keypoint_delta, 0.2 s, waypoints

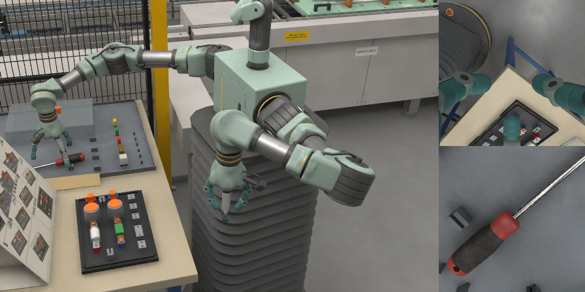R -554 1116 1600, 4 100 3, -64 1 77, 142, tips 0 -82 147, 70 41 147, -70 41 147. L 40 868 1022, 0 100 0, -8 0 -100, 44, tips 0 30 146, 26 -15 146, -26 -15 147. Base. Camera 2027, 1 56 83, 100 -3 0

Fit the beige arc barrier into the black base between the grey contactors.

R506498491503501520497500485t500515500i491495500m509495500 L500500500500500496501500505t500500500i501500500m499499500 B500500500
